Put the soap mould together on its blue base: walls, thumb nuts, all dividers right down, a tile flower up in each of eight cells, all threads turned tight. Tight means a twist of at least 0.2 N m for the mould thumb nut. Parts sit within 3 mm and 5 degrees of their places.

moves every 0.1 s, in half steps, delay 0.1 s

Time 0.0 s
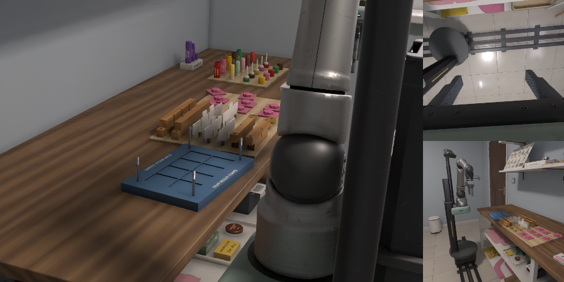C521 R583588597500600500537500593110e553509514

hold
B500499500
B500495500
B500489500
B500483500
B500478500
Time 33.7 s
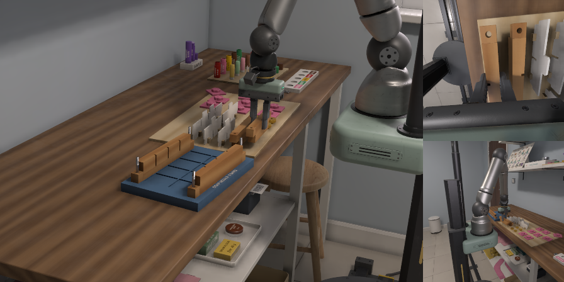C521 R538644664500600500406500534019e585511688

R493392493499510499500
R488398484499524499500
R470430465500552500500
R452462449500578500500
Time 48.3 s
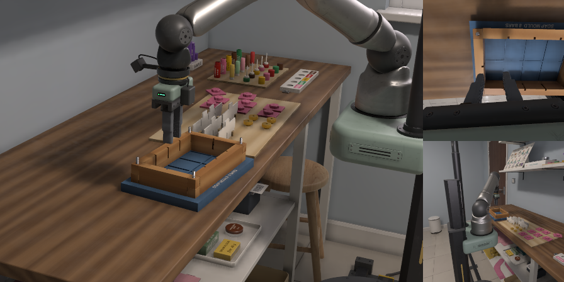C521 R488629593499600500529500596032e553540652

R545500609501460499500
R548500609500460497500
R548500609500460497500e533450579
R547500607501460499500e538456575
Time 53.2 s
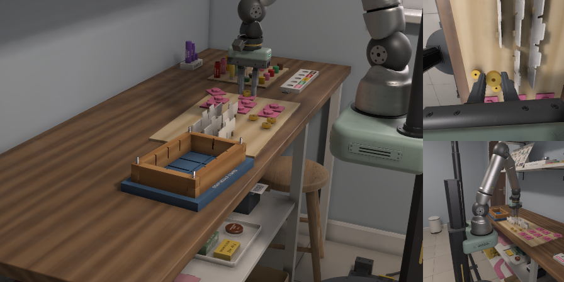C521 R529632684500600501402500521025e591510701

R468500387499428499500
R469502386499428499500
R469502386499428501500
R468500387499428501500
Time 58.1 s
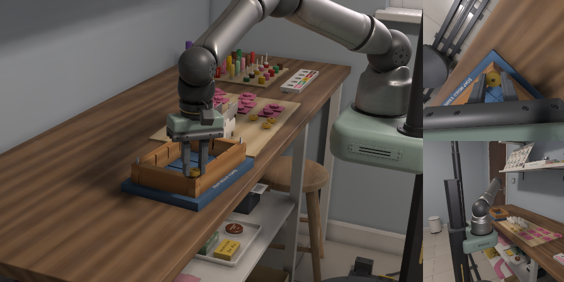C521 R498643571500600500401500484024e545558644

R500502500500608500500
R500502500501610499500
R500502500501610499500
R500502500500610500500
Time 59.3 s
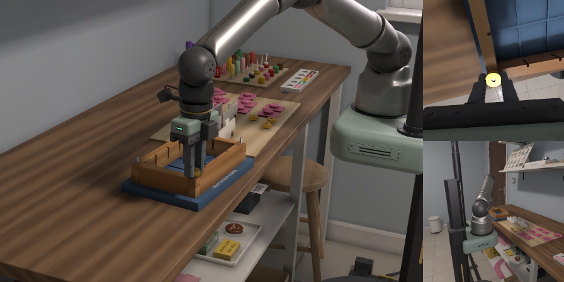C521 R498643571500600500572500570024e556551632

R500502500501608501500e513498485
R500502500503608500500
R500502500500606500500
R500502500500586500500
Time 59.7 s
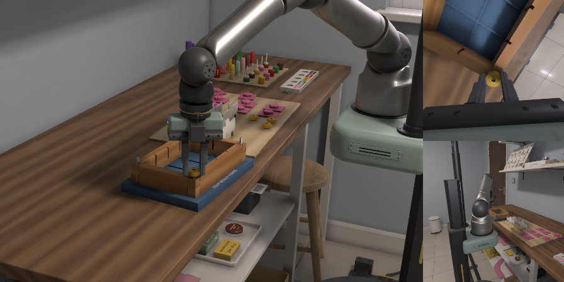C521 R498643571500600500600500494024e559551629

R500502500500558500500
R500502500500530500500
hold
hold
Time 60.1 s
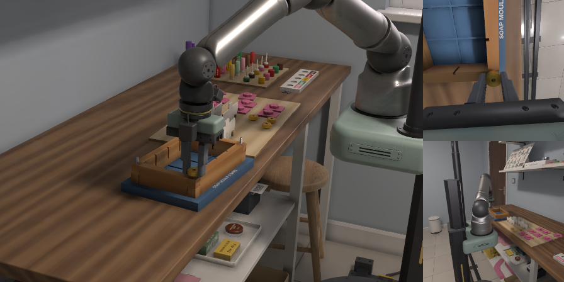C521 R498643571500600500590500457024e561551627

R500502500500500500512
hold
hold
hold
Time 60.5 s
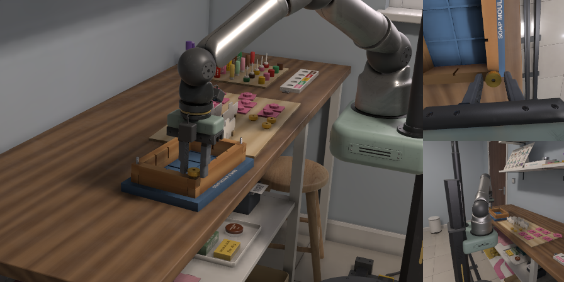C521 R498644571500600500590500457036e561551627

R500500500500496500500
R500498500500478500500
R500498500500454500500
R500498500500424500500
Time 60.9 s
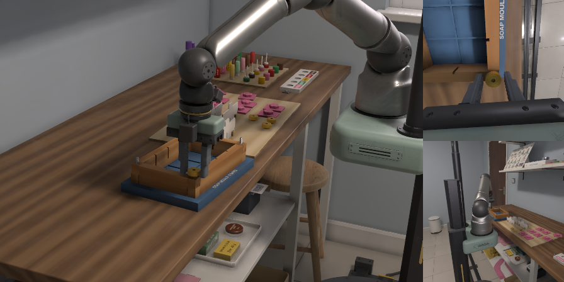C521 R498643571500600500595500469036e560551628

R500500500500400500500
R500500500500392500500
R500500500500392500500
R500500500500390500500
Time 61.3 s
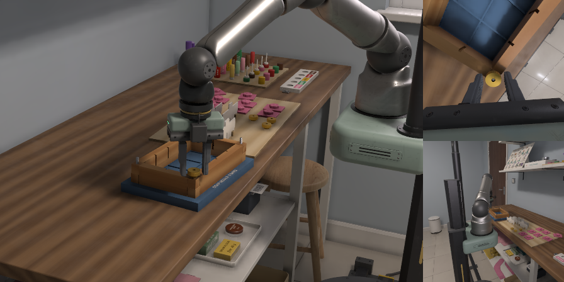C521 R498643571500600500591500542036e557551632

R500502500499390499500
R500500500499390499500
R500500500500390500500e478510523
R500500500500390500500
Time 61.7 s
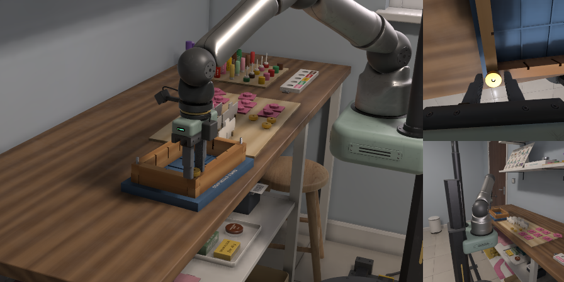C521 R498643571500600500528500596036e552553636

R500500500500390500500
R500500500500390500500
R500500500500390500500
R500500500500390500500
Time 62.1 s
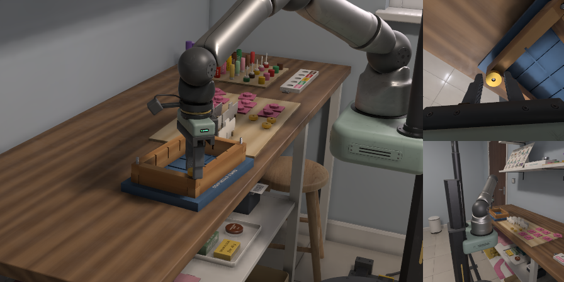C521 R498643571500600500446500584036e549555640

R500500500500390500500
R500502500500390500500
R500500500500390500500
R500500500500390500500e481516518
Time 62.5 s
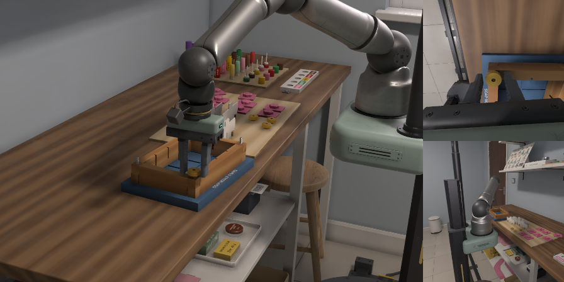C521 R498643571500600500401500515036e546557643

R500500500500390500500
R500500500500392500500
R501500499500390500500
R500502500500390500500
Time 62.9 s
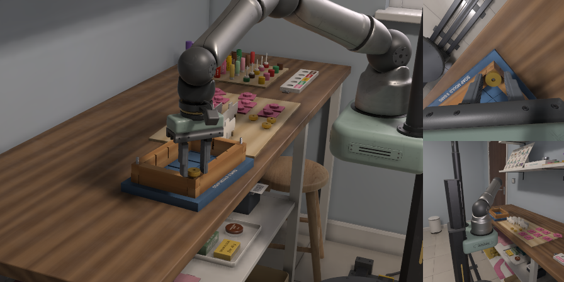C521 R498643571500600500423500436036e542561647

R500500500499390499500
R500500500500390500500e485522514
R499500501500394500500
R500500500500416500500
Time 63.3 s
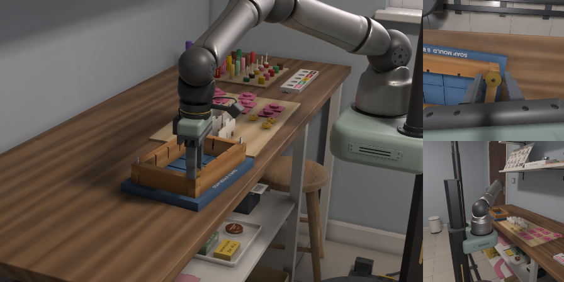C521 R498643572500600500497500400036e539565649

R500500500500442500484
R500500500500468500500
hold
hold
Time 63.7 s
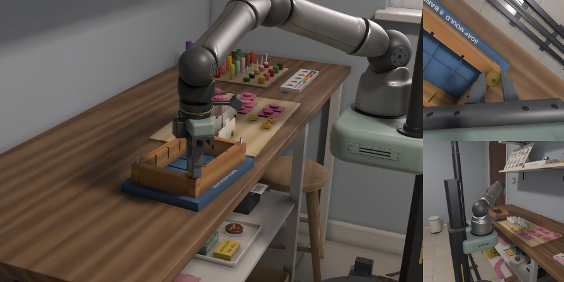C521 R498643571500600500534500406024e539566650

R500500500500504500494
R500500500500522500500
R500500500500546500500
R500500500500576500500
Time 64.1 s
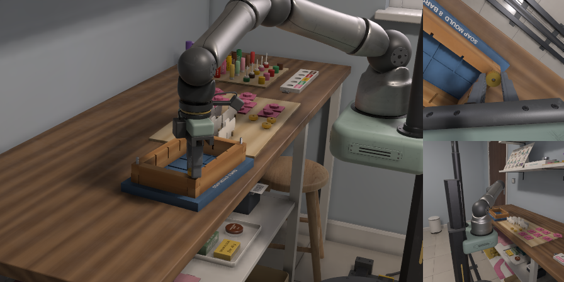C521 R498643571500600500523500403024e539565649

R500500500500600500500
R500502500500608500500e509488492
R500502500500610500500
R500500500500610500500
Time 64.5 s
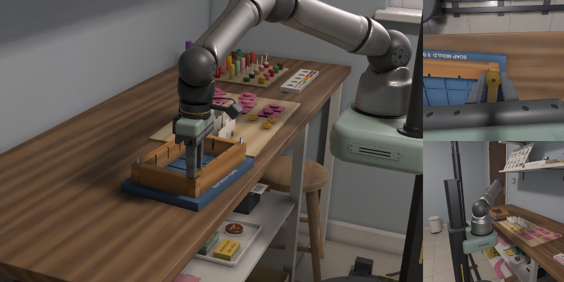C521 R498643571500600500450500413024e542562647

R500500500500610500500
R500500500500610500500
R500502500500610500500e510488488
R500502500501610499500
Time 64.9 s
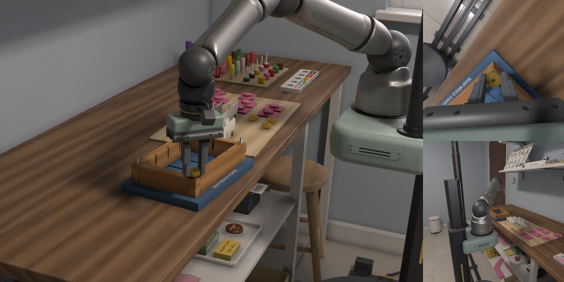C521 R498643571500600500402500481024e545558644

R500502500501610499500
R500502500501610501500
R500500500500610500500
R500500500501610499500
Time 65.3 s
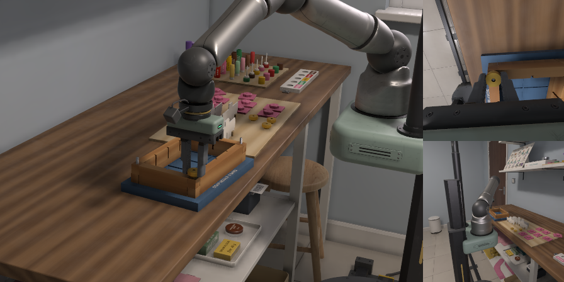C521 R498643571500600500421500561024e548555641

R500502500501610499500e515492486
R500502500500610500500
R500502500501610501500
R500502500500610500500
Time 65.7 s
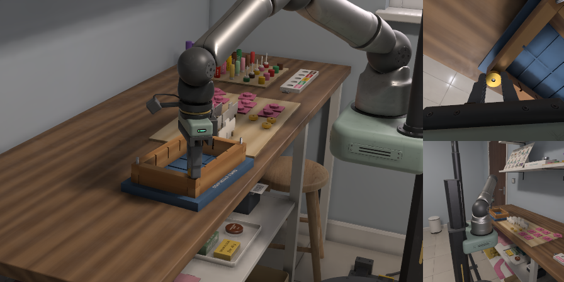C521 R498643571500600500493500600024e552553637

R500500500500610500500
R500500500501608499500
R500502500500610500500e513496485
R500502500501610501500
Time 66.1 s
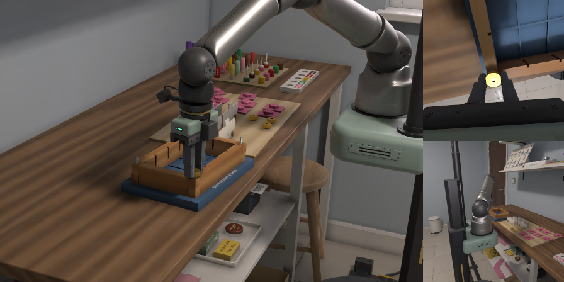C521 R498643571500600500570500571024e556551633

R500502500501610499500
R500500500500610500500
R500500500501606501500
R500500500501584499500
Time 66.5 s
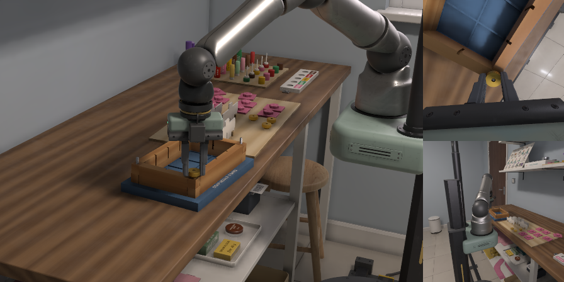C521 R498643571500600500600500494024e560551628

R500500500500558500500
R500500500500532500500
hold
hold
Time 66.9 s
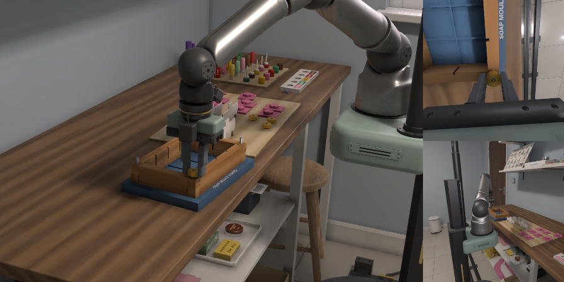C521 R498643571500600500591500457024e561551627

R500500500500500500512
hold
hold
hold
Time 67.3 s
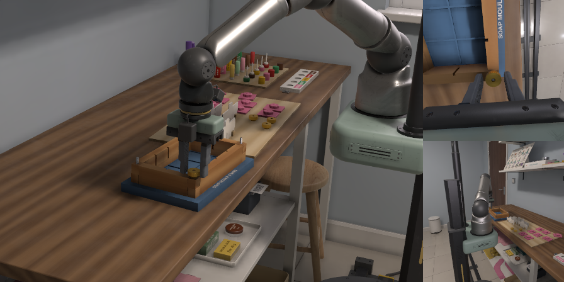C521 R498643571500600500590500457036e561551627

R500500500500496500500
R500500500500476500500
R500500500500454500500
R500502500500426500500
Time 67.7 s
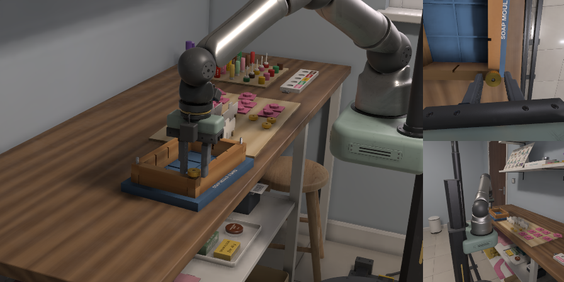C521 R498643571500600500597500475036e560551628

R500502500500402500500
R500500500500392500500e478504523
R500500500500390500500
R500500500500390500500
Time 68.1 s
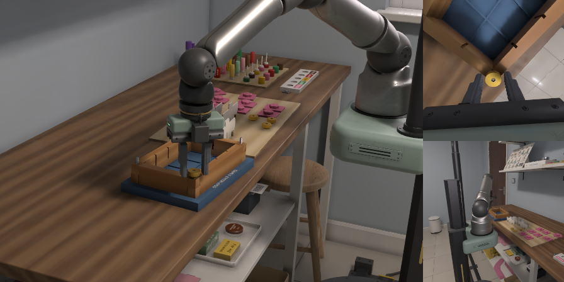C521 R498644571500600500586500551036e556552632

R500500500500390500500
R500500500500390500500
R500500500500390500500
R500500500499390499500
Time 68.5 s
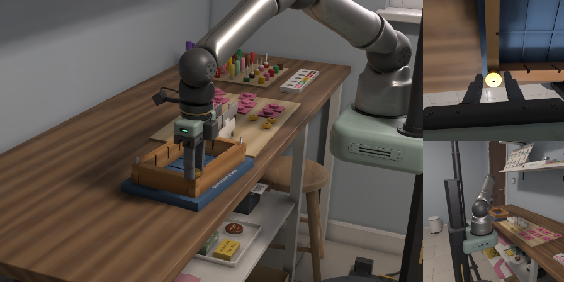C521 R498644571500600500518500598036e553553636

R500500500499390499500
R500500500500390500500
R500500500500390500500e480514519
R500500500500390500500
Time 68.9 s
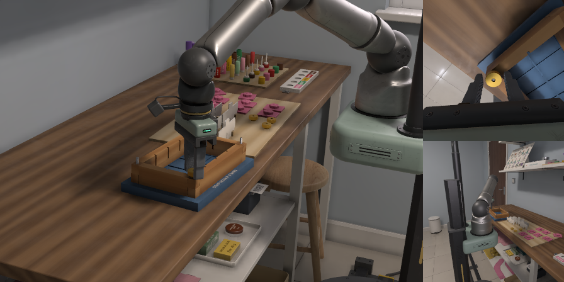C521 R498644571500600500438500578036e549555640

R499500501500390500500
R501500499500390500500
R500500500500390500500
R500500500500390500500
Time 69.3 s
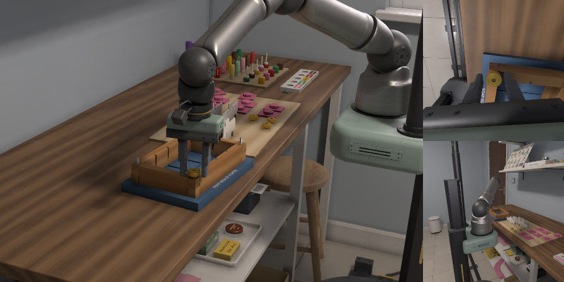C521 R498643571500600500400500505036e545558644

R501502499500390500500
R500500500500390500500e484518515
R500500500500390500500
R499500501500390500500
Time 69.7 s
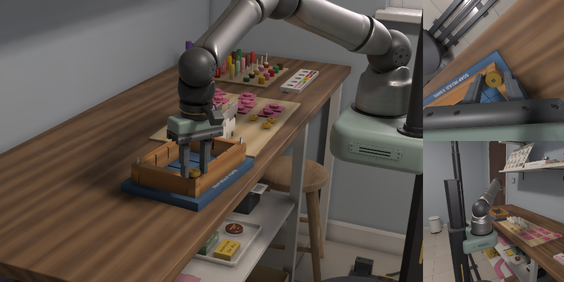C521 R498644571500600500431500428036e542561647

R500500500500390500500
R500502500500392500500
R500500500499394499500e485520514
R500500500499414499500
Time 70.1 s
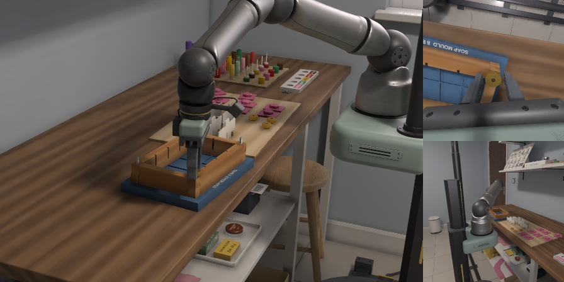C521 R498643571500600500507500400036e539565649

R500502500500442500484
R501500499500470500500
R500500500500490500500
hold
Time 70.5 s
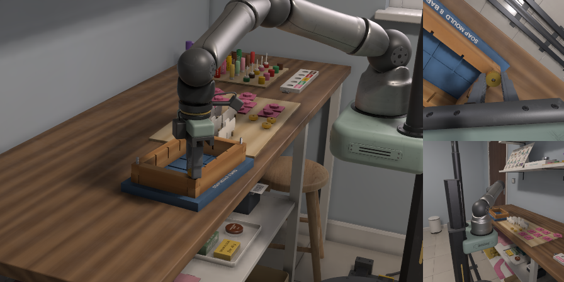C521 R498644571500600500534500406024e539566650

R500500500500504500500
R500500500500522500494
R500500500500546500500
R500500500500576500500
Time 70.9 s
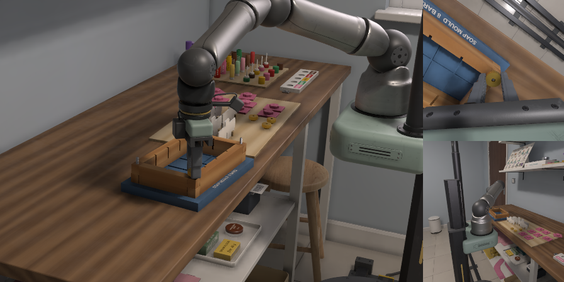C521 R498644571500600500517500401024e539565649

R500500500500600500500
R500500500500608500500e510486493
R500500500501610501500
R500500500501610501500
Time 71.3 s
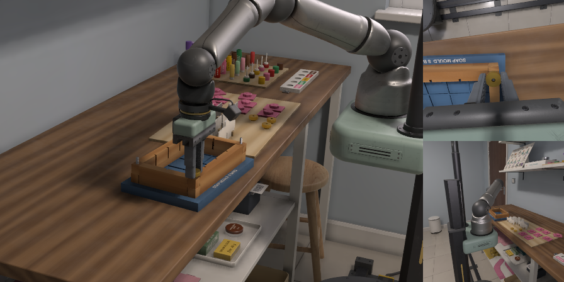C521 R498644571500600500441500419024e542562647

R500500500500610500500
R500500500500610500500e512486489
R500500500500610500500
R500500500500610500500
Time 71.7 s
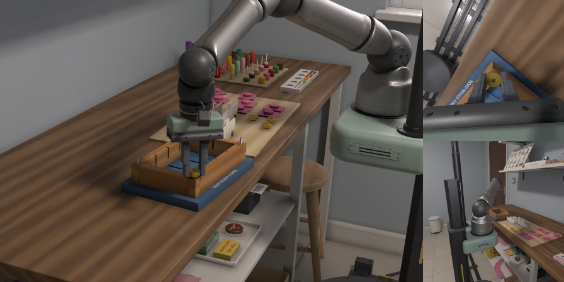C521 R498644571500600500400500491024e545558644

R500500500501612499500
R500500500501610499500
R500500500500610500500e512490486
R500500500501610501500
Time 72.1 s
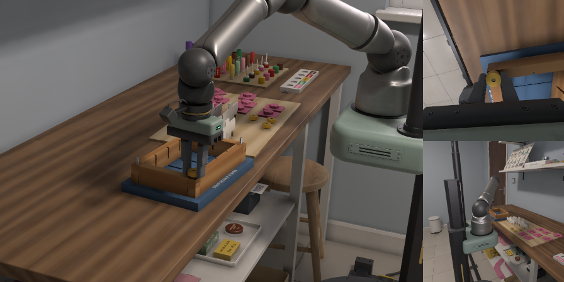C521 R498644571500600500428501569024e548556641

R500500500501610501500
R500500500500610500500
R500500500501610499500
R500500500501610499500
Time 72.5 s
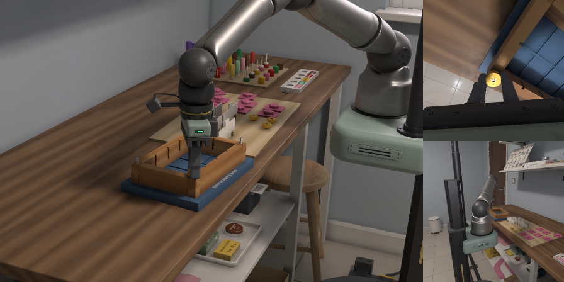C521 R498644571500600500504500600024e552553637

R500500500500610500500
R500500500501610501500e515494483
R500500500501610501500
R500500500500610500500
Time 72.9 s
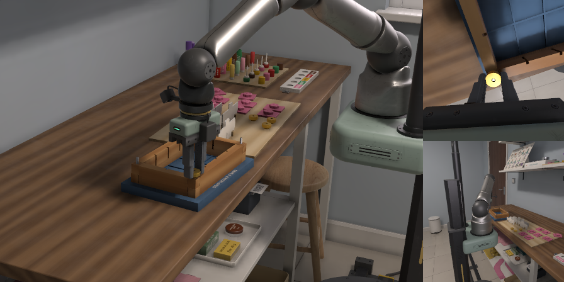C521 R498644571500600500578500563024e555552633

R500500500500610500500
R500500500501610499500
R500500500501606499500
R500500500500586500500
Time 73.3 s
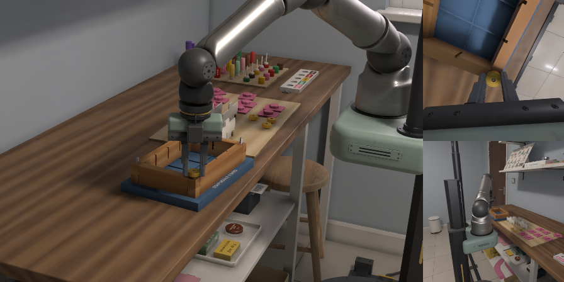C521 R498644571501600500599499484024e559551628

R500500500501560501500
R500500500501530501500
R500500500500510500500
hold
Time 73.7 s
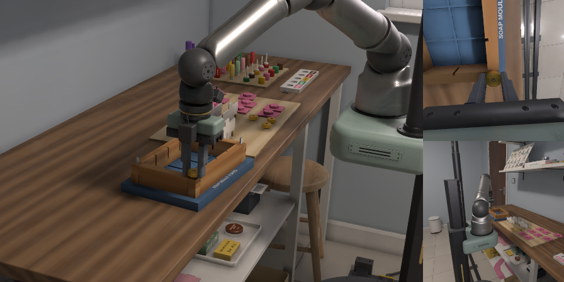C521 R498644571500600500590500457024e561551627

hold
R500500500500498500512
hold
hold
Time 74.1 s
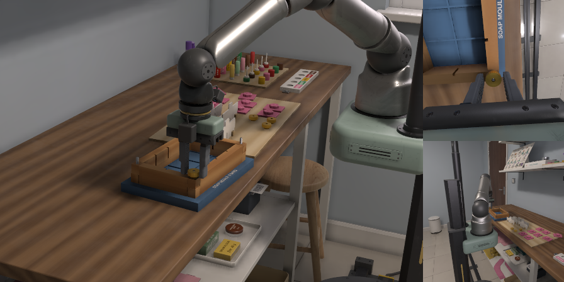C521 R498644571500600500590500457036e561551627

hold
R500500500500488500500
R500500500500466500500
R500500500500440500500
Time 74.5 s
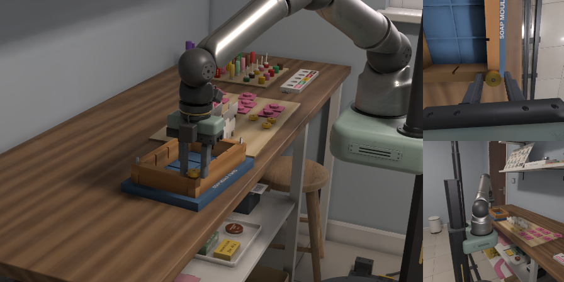C521 R498644571500600500595500469036e560551627

R500500500500412500500
R500500500500394500500e478502523
R500500500500388500500
R500500500500388500500
